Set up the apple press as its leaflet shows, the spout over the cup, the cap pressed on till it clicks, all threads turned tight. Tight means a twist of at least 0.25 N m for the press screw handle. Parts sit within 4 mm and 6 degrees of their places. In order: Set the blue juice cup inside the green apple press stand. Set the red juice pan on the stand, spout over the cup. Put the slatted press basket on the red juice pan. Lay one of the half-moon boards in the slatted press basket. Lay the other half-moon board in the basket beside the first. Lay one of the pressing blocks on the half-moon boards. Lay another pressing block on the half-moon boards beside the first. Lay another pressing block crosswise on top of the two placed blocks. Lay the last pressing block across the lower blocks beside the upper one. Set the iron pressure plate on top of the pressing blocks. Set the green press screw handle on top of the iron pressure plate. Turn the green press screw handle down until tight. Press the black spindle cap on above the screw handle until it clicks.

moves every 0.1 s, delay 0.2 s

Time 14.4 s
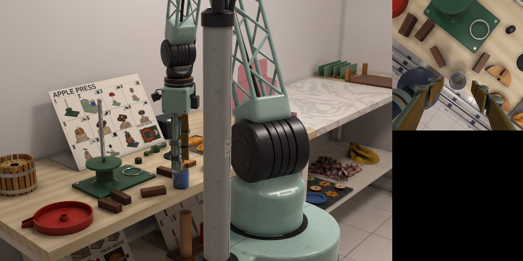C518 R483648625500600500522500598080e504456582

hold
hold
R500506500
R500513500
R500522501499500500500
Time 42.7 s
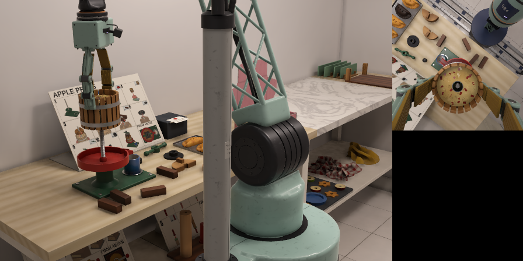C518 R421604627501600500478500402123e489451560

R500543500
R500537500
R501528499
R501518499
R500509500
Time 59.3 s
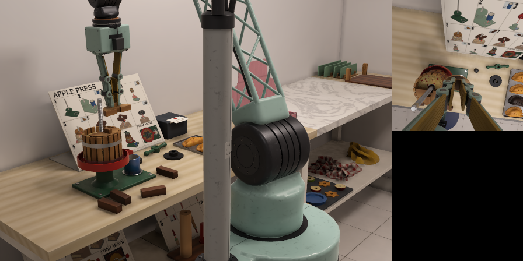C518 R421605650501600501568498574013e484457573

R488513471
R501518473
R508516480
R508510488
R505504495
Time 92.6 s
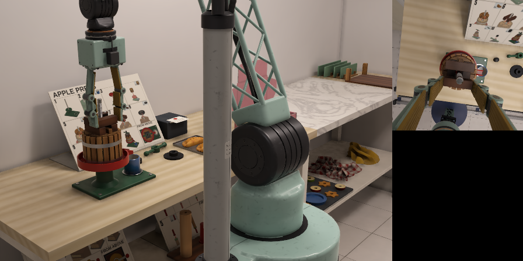C518 R427612622500600500567500574091e491450559

R500492501
R501483501
R503468504
R506456510
R513455519
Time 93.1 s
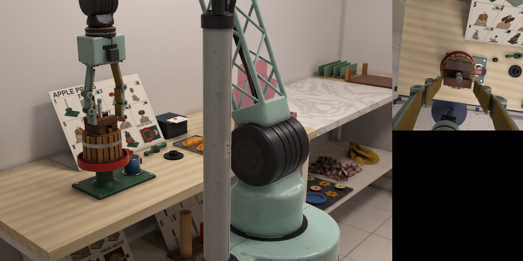C518 R427607622500600500567500574092e494449556

R519464528499500500464
R526480539
R531496547
R533512551
R534521550501501498500
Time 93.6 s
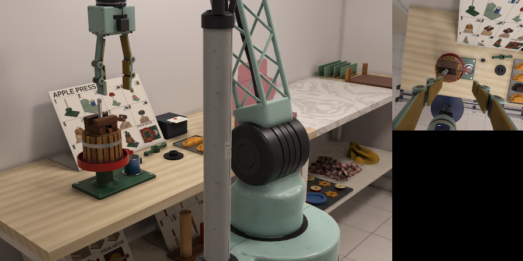C518 R437589637498600500567501574072e503447559

R533530548
R531535547
R530539544
R529542542
R527545539
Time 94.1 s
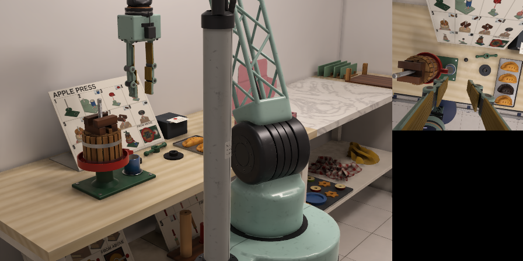C518 R454603663499600498568502574056e502455580

R525548538
R524551535
R522553533
R520555528
R517556524
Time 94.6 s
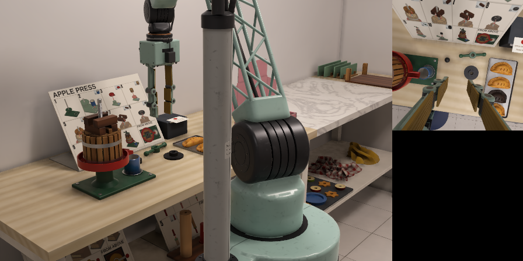C518 R467628683499600498568502573056e501468604

R512551517
R508543511
R505530505
R502519502
R500509500
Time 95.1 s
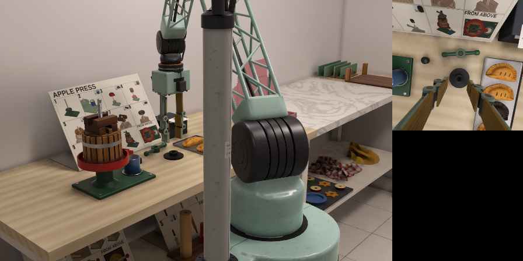C518 R474654693500600498568501573056e500482620

hold
hold
hold
R500504500
R500509500
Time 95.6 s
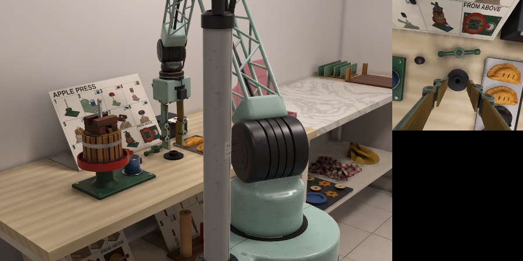C518 R474657693500600500568500573056e499483621

R500515501
R500517500
R500514500
R500509500500500500460
R500504500500500500460
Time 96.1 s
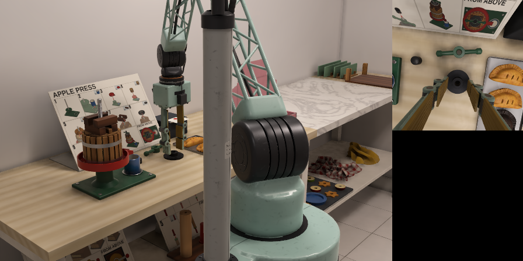C518 R474664693500600500568500573056e498486625

R500501500500500500460
R500499500501500500460
R500500500501500500463
hold
R500499500
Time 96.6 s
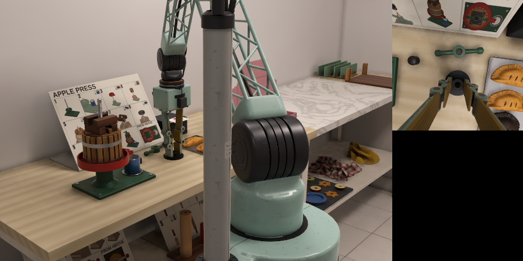C518 R474665693500600500568500573033e498487625

R500493499
R499483498
R496466495500501500500
R492453491499502500500
R487445483499503500500
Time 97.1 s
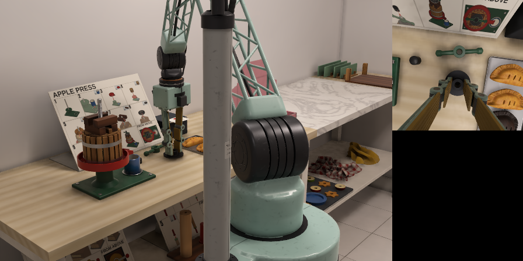C518 R474660692500600501568499573033e499482620

R483444478499503500500
R479445473499504500500
R475449470499504500500
R473451467498504500500
R472453465498505500500
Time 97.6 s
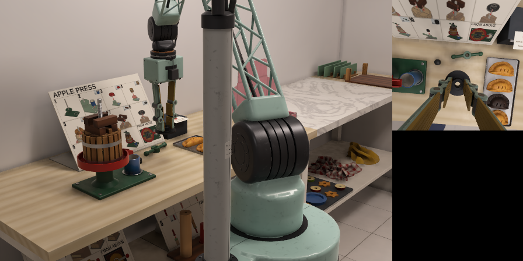C518 R465632681500600502573499569033e499465598

R470456463498505500500
R468458462498504501500
R468460461498504501500
R467461459498505501500
R466464458498505501500
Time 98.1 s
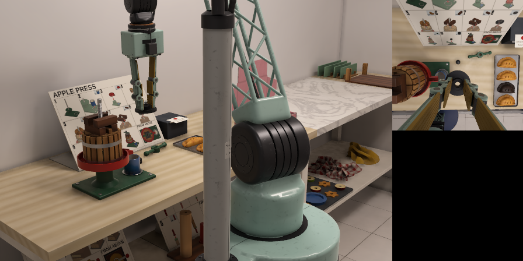C518 R449608662500600502578498562033e499454575

R465466457498504501500
R464470457498503501500
R465473457498503501500
R469482462498503501500
R475490469497502501500
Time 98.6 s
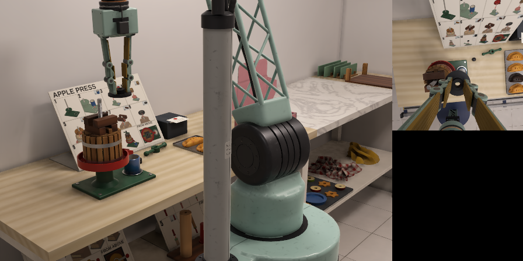C518 R431590639501600502583498556033e498448557

R483500481
R491505490
R497505497
hold
hold
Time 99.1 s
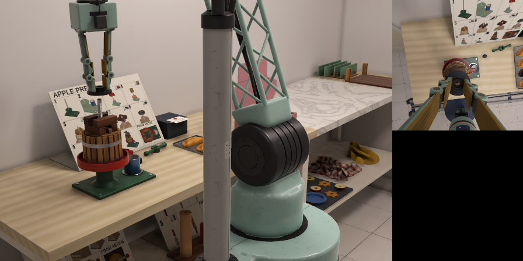C518 R421588627500600500584499554033e496448554

hold
R499504500
R499508500501500500500
R499509500
R501508499
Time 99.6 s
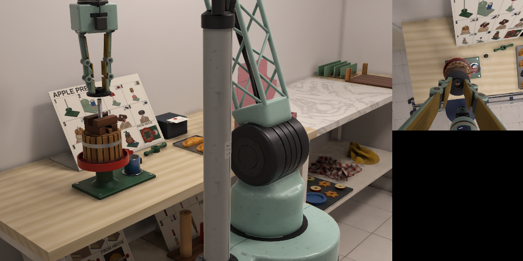C518 R421590627500600500584500554033e495448555

R501509500
R500510500
R500516500
R500522500
R500523500
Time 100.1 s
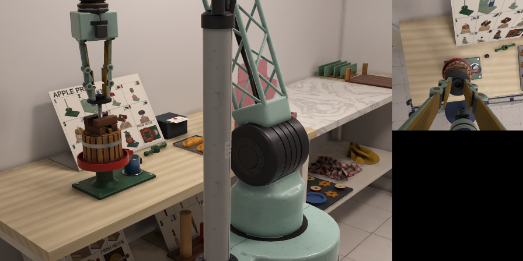C518 R421595627500600500584500554033e493449557

R500518499
R500512500
R500508500
hold
R500500500
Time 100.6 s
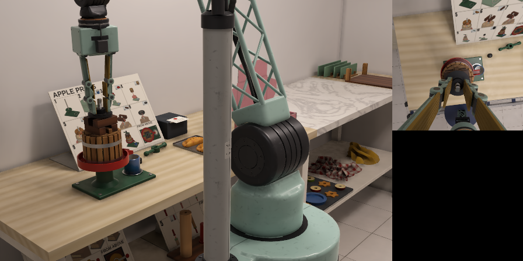C518 R421605627500600501584500554033e490451560

hold
hold
R500501500500500500515
hold
hold
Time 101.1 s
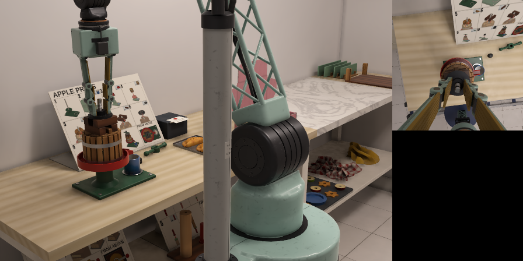C518 R421605627500600501584500554033e490451560

hold
hold
hold
R500495500
R500488500
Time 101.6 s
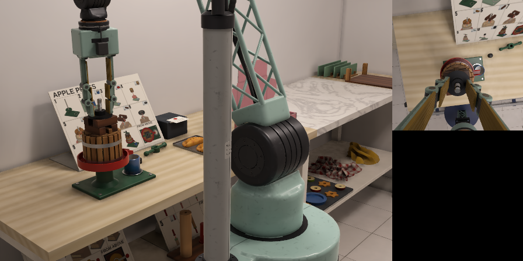C518 R421606627500600500584500554048e490451560

R501479501500501500500
R502470503500504500500
R505468512500506500500
R510476524499508500500
R516491538499511499500
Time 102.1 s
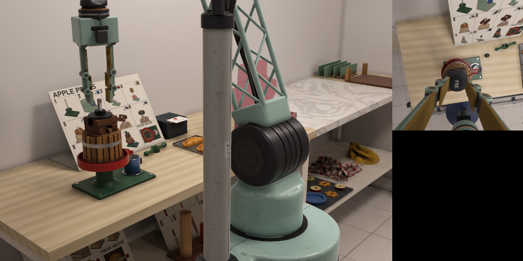C518 R422593629499600501587500550048e495448556

R521505549499514499500
R524515555500516499500
R525524556501518500500
R524528554502519500500
R524532553502519499500
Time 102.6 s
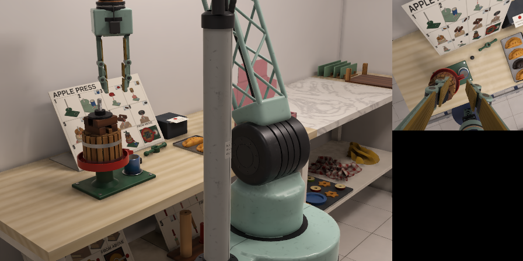C518 R433596654499600499597501525048e495454572

R522535551502519499500
R521538549502519499500
R521539548503519499500
R520543546503519499500
R520545543503519500500
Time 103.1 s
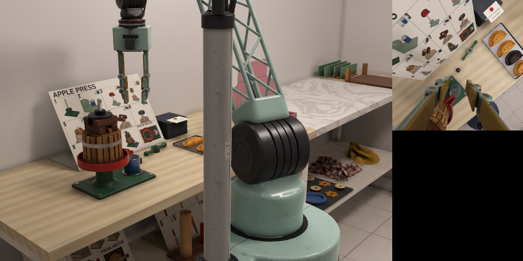C518 R445614681500600498599500489048e492466596

R518548541503518500500
R517551537503517500500
R515554533502516499500
R512552525502514500500
R507547517503510500500
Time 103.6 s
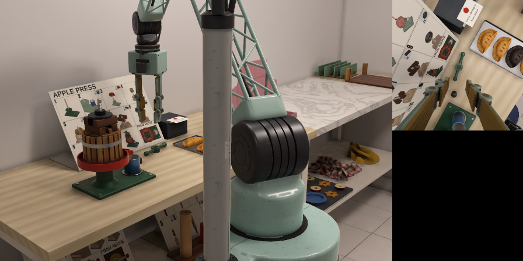C518 R454640702500600498590499457048e491483618

R504536509503506500500
R501525504503503500500
R501513501
hold
R500501500
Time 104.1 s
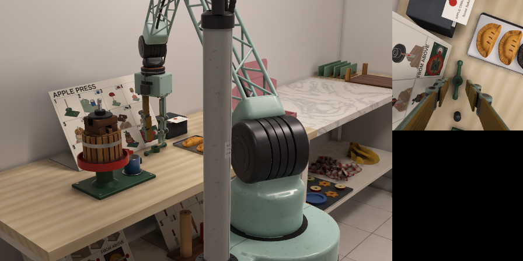C518 R456657707500600499585500448048e490492627

hold
R500501500
hold
R500501500
R500505500
R500510500
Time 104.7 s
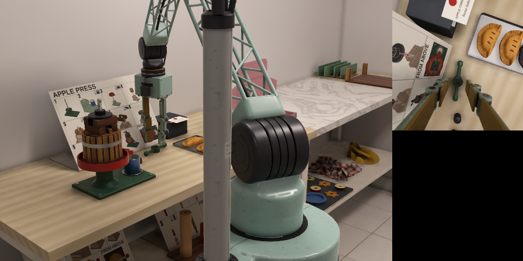C518 R456657707500600500585500448048e490492627

R500516500
R500519500
R500516500
R500511500500500500460
R500504500500500500460
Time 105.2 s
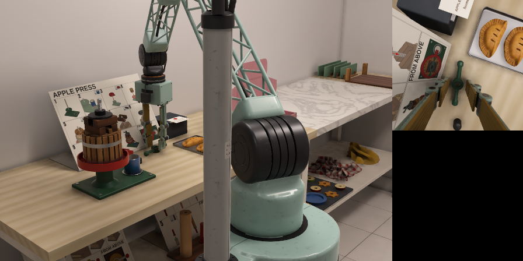C518 R456665707500600500585500448048e488496630

R500501500500500500460
R500499500500500500462
hold
hold
R500498499
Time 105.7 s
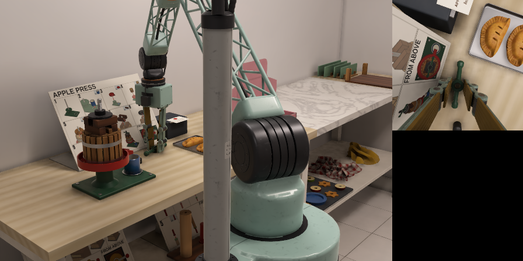C518 R456666707500600500585500448033e488497631

R500493499
R499484498
R496470492500499500500
R493459485500498500500
R490451477500497499500
R488450471499496499500
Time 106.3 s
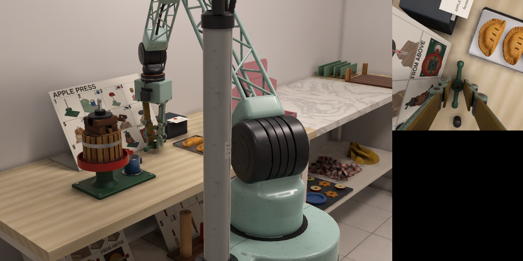C518 R454655704499600501586501449033e489489624

R486451467498495499500
R485452465498495500500
R484454463498495500500
R483454461498495500500
R482456461498494499500
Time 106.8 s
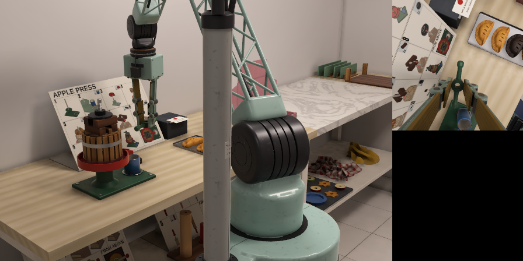C518 R448631688500600502590501456033e490471602

R482457460498494499500
R482459459497494500500
R482459457497494500500
R481461456498494500500
R480463455498495500500
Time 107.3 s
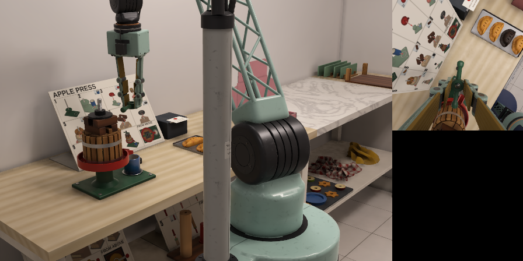C518 R437606664500600502594501467033e493457580

R480464454498495500500
R479467454497495500500
R480472454497496500500
R481480457497496500500
R485491465498497500500
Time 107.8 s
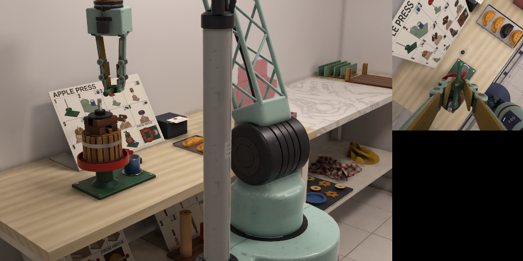C518 R428589642500600502597500475033e496449559

R488502474498498500500
R493509485
R497511494
R499507499
hold
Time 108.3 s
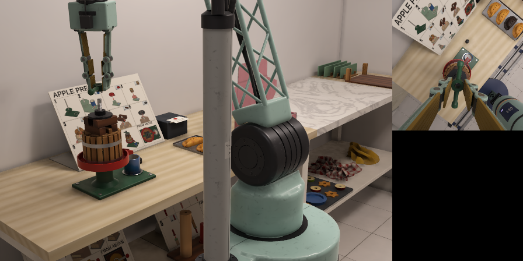C518 R421587627501600501598499478033e496448554

hold
hold
R500504500
R500507500
R500509501
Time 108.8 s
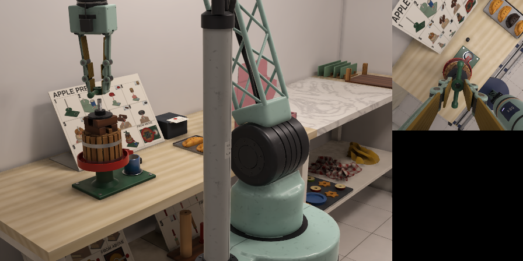C518 R421589627500600500598500478033e495448555

R501508500
R500508500
R500508500
R500510500
R500511500
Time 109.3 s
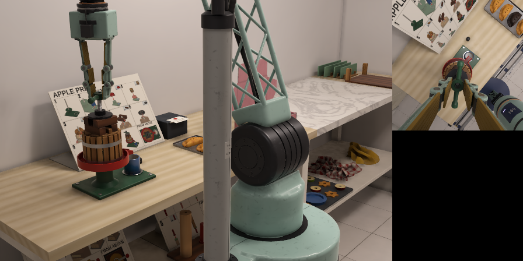C518 R421594627500600500598500478033e493449557

R500510500
R500507500
hold
hold
R500501500500517501500
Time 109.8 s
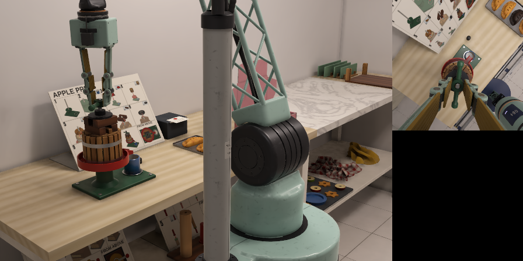C518 R421599627500600500598500478033e492450558

R500501500500534501500
R500501500500539500500
R500500500500539500500
R500500500500540500500
R500500500500539500500
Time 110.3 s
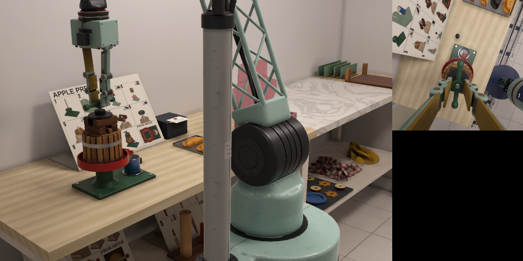C518 R421599627500600500577500436033e492450558

R499500500500539501500
R499500500500540501500
R499500500500539500500
R499500501500539500515
R499500501500529500500
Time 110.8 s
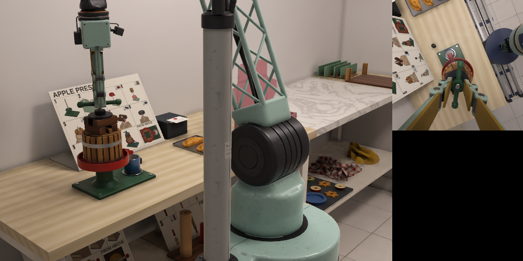C518 R421599627500600500512500401033e492450558

R499500501500513501500
hold
hold
R500496500
R501490500
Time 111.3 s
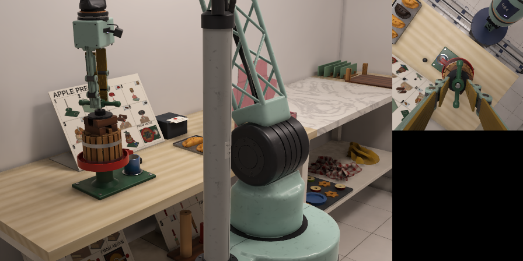C518 R421599627500600500478500403048e492450558

R501484501
R501481503500500500460
R502484511500500500460
R505492521500500499460
R505503526500500499460
